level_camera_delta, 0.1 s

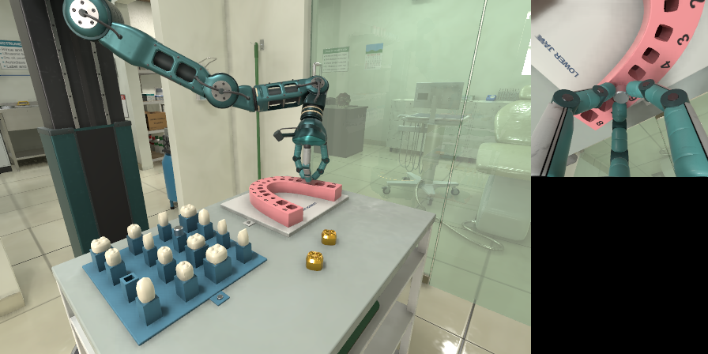R 121 256 761, 0 100 -1, 32 1 95, 16, tips 0 -14 153, 16 9 153, -14 8 153. Base. Camera 321, -1 32 95, 100 2 0

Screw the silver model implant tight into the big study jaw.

R500500501500503500502t500499500i501501500m498501500 B500500500
